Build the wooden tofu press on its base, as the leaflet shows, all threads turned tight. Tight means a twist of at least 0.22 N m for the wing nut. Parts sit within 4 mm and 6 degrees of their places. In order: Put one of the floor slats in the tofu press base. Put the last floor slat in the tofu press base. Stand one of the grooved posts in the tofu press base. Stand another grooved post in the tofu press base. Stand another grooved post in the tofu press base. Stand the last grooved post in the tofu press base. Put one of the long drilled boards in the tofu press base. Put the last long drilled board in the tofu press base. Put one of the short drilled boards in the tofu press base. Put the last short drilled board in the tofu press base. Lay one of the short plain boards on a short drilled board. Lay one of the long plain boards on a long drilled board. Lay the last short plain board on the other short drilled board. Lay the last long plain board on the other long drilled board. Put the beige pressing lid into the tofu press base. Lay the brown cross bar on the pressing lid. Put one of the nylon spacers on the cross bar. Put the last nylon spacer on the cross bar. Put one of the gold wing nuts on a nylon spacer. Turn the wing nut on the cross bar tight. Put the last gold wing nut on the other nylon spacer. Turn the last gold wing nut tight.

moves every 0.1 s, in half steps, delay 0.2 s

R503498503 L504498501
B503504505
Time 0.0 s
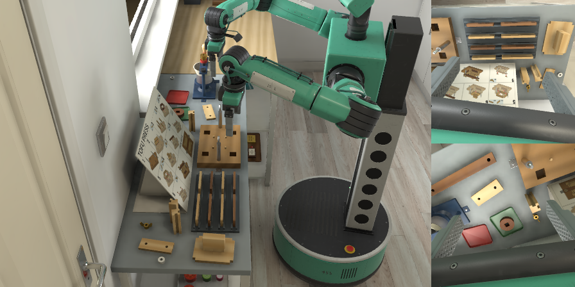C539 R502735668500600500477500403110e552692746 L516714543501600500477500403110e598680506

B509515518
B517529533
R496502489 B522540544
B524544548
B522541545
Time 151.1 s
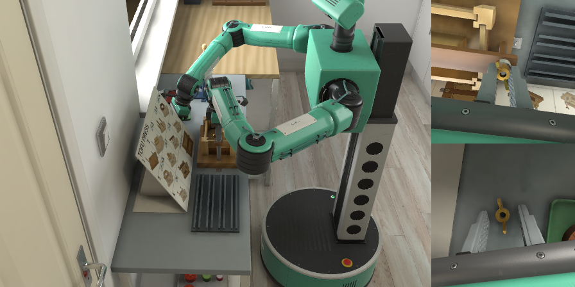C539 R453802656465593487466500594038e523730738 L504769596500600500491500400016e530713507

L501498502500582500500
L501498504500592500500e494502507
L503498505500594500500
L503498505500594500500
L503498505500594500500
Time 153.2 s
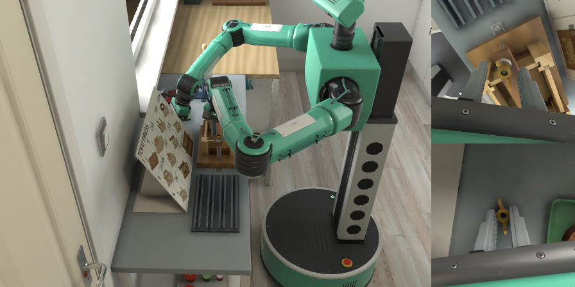C539 R453802656465593487466500594017e523729738 L504769597500600498422501563050e530715508

hold
R504488501500498500500 L502492500
R506472501500496500500 L502478500
R523454497500482502500 L492464492
R553438492500460502500 L472452473
R578428490500442500500 L452460452502500500500
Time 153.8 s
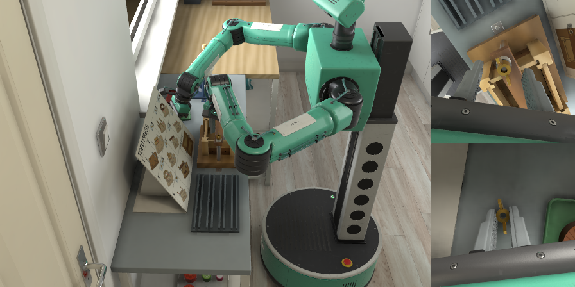C539 R454798656466593486463500593017e524728738 L504766596500600498423501563052e530715508

R591426489500432498500 L435484437
R597428488500428498500 L426502429
R597428490500426498500 L426508431502500500500e517506481
R597428490500426498500 L443506447e511500488
R599426491499426498500 L464502463
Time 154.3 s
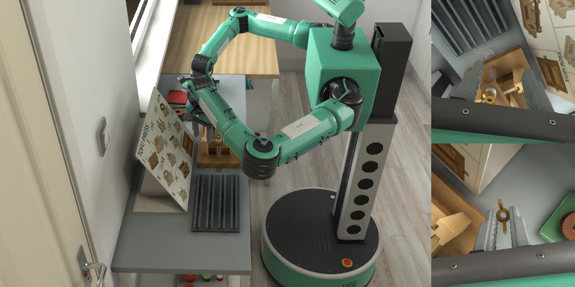C539 R476779653478593470418499558017e530720750 L488760581500600499422501563052e535713502

R598430493499428498500 L482498481
R594434494500432498500e508478510 L493498494
R575458497500446498500e502484500
R544494498500468498500
R519516498498486500500
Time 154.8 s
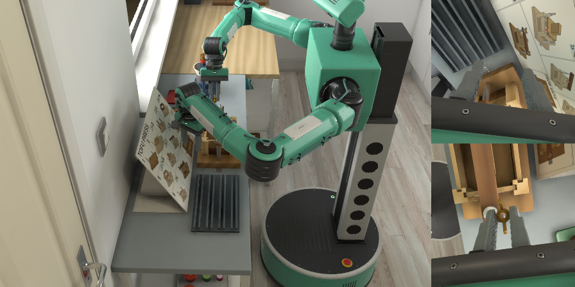C539 R503761651503593463400500492017e535712757 L480761574500600500422500563052e537713500

hold
hold
hold
hold
R502506500
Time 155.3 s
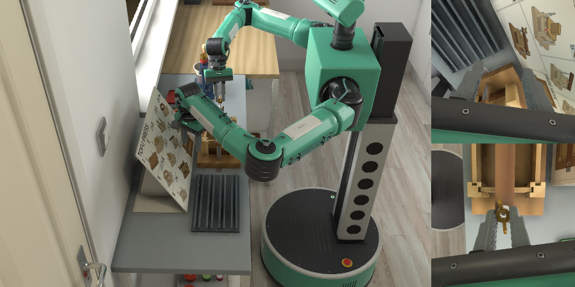C539 R505763650505593463401500486017e535714757 L480761574500600500423500563052e537713500

R502516500
R502518500
R502516500500504500500
R502508500500524500500
R502502500501548502500
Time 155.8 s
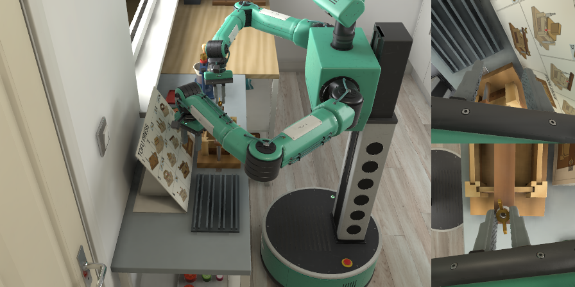C539 R505766650505593463401500486017e535715757 L480761574500600500422500563052e537713500

R502502500502568500500
R502502500500580500500e502480500
R502502500500584500500
R502502500500584498500
R502502500499584498500
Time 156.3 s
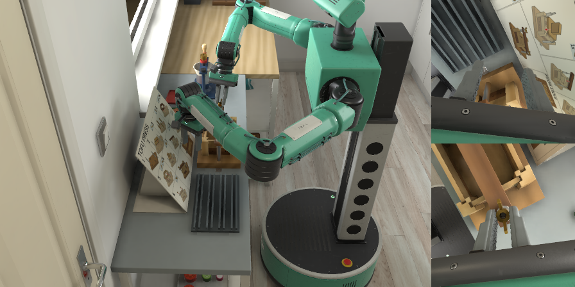C539 R505767650481593467412499548017e536712758 L480761574500600500422500563052e536714500

R502500500498580500500
R502500500500562500500
R502500499500542500500e482490473
R502500499500522500500
hold
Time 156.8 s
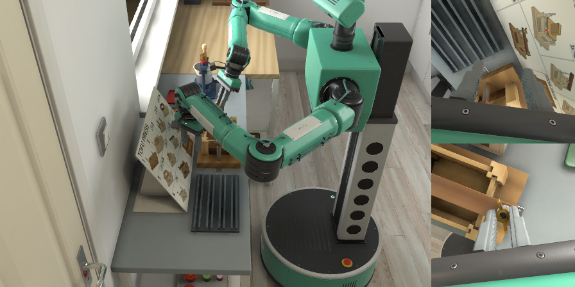C539 R505767650466593483455500589017e531710752 L480761574500600500422500563052e536714500

hold
hold
R502500500498500500535
hold
R502500500
hold
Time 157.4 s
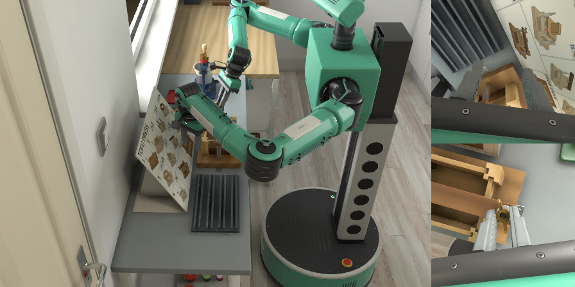C539 R505767650465593485461500592027e530709750 L480761574500600500422500563052e536713500

R502500500507500489500
R501500502515500471500
R502498500518500457500
R502496500519500453500
R509494498517500465500
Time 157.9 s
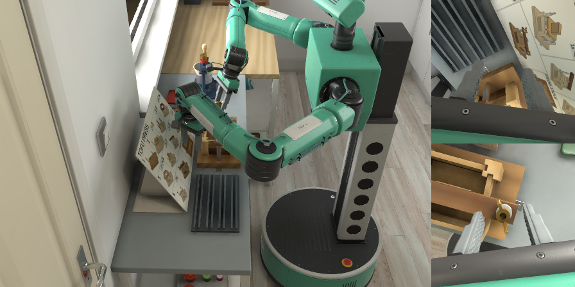C539 R505767650475596490461500592052e529708747 L480761574500600500422500563052e537713500

R521494491
R538496488501492496500
R553498492500480500500
R549500485500472500500
R528500468500468500500
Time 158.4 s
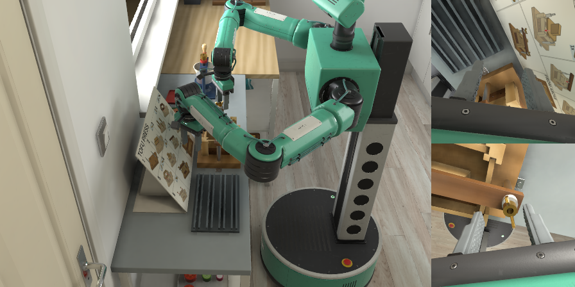C539 R509766648500600500459500591052e524706739 L480761574500600500422500563052e537713500

R504500456500468500500
R477500458500468500500
R461498474498468500500
R455498500498468500500
R464498530500468500500
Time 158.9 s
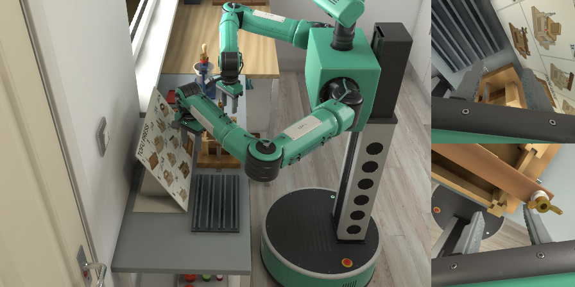C539 R512767639500600501432500573052e520708731 L480761574500600500422500563052e537713500

R485498554500468502500e519500548
R511500564500468502500e527498560
R535500562500470500500
R549498545500470500500
R554498517500468500500
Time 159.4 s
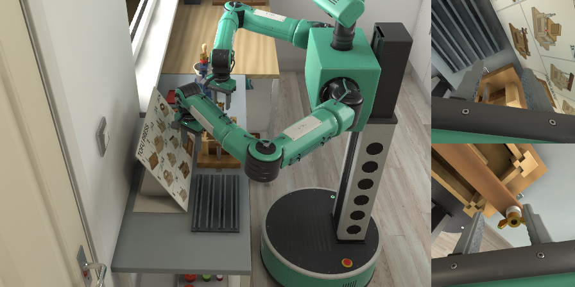C539 R507767648500600500414500552052e524708739 L480761574500600500422500563052e537713500

R544498486500468500500
R528500459500470500500
R506500450500468498500
R482500455500468498500
R465498475500468500500
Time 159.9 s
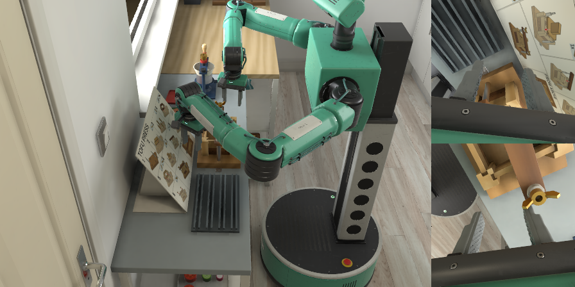C539 R518767650500600500403500525052e525708741 L480761574500600500422500563052e537713500

R455498506500468500500
R459500535498470500500
R472500559498470501500
R494500568500468502500
R518498564500468500500e532496555
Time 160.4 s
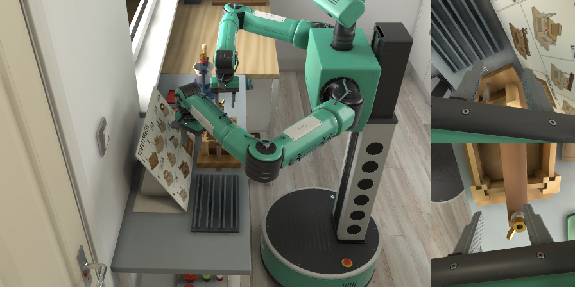C539 R509767647501600500400501495052e523710738 L480761574500600500422500563052e537713500

R535498541500470500500e524498539
R547498511502470500500e507500512
R545500484502468500500e492502490
R532500460500468500500e479500466
R510500451500468500500
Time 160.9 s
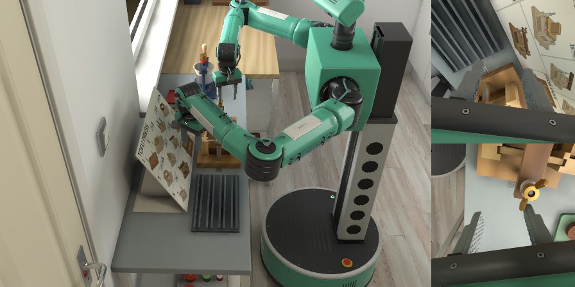C539 R515767658500600500407500462052e529710749 L480761574500600500422500563052e537713500

R485498457500468498500
R462498479500468498500
R445500505498468500500
R446500530498470501500
R456498553500470502500
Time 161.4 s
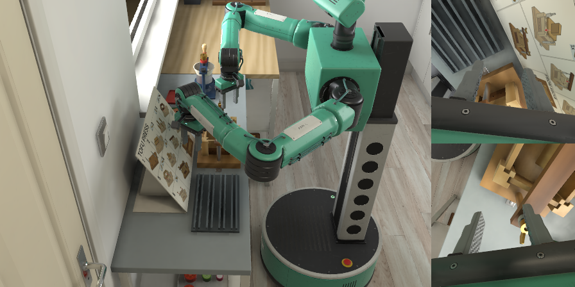C539 R513767649501600501421501438051e524710741 L480761574500600500422500563052e536713500

R480498559500468500500
R510498554500468500500
R533498535500470500500
R549498510500470500500
R549500483502468500500
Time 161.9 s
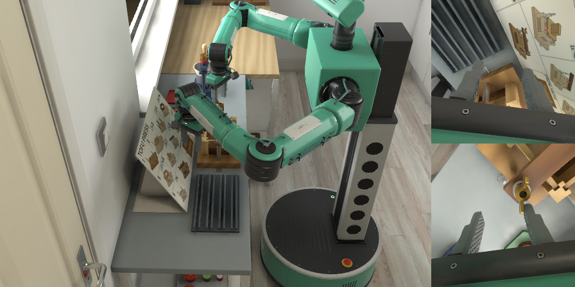C539 R505767661500600500443500418052e530712750 L480761574500600500422500563052e537713500

R536500463502468500500
R511500455500468500500
R479500458500468500500e475500459
R455500475500468498500e482496471
R439498496500468500500
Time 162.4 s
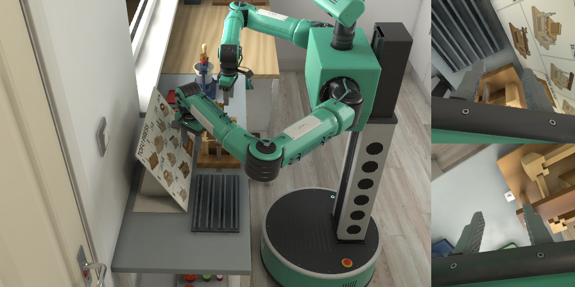C539 R514767656500600500470500405051e528712747 L480761574500600500422500563052e537713500

R457498500498476500500
R493500486
R517502479
hold
hold
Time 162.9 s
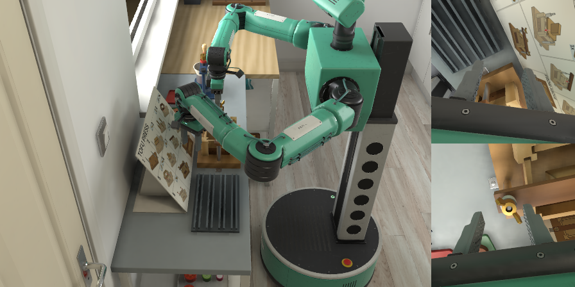C539 R504768652501600500493500400052e525712742 L480761574500600500422500563052e537713500

R501498502
hold
R502498500500500502460
R502498500500500502460
R502498500500500500460
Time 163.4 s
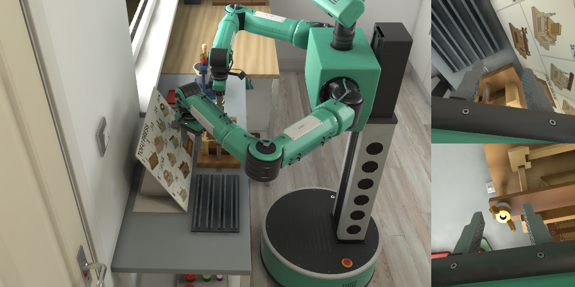C539 R505768650501600500493500400052e524712741 L480761574500600500422500563052e537713500

R501498502500500500481
R502498500
hold
R502498500500516500493
R502498500500542500500
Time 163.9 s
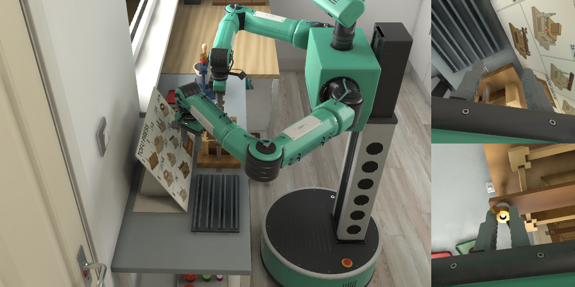C539 R505768650500600500493500400016e524712741 L480761574500600500422500563052e537713500

R504498501500566500500
R503498503500582500500
R503498503500590500500
R504498501500594500500e499492496
R506498501500594500500
